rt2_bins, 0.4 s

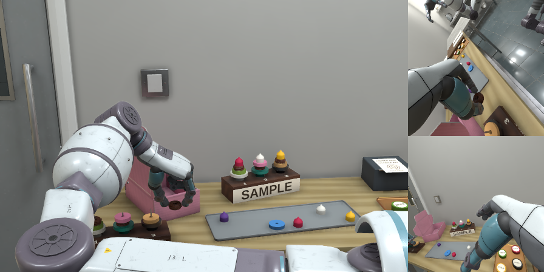R 634 -31 310, 7 78 -62, 94 15 29, 119, tips 21 -14 152, 30 130 154, 6 130 155. L 625 585 115, 31 1 -95, -8 100 -1, 16, tips 21 -33 153, 23 -85 155, 9 -54 86. Base. Camera -534 402 660, 95 9 -31, 8 -100 -2

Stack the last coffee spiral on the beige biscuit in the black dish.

0 128 128 128 128 128 128 0 128 128 128 128 128 128 128 128 128 145 173 125 128 129 112 253 128 128 128 128 128 128 128 128 128 128 128 128
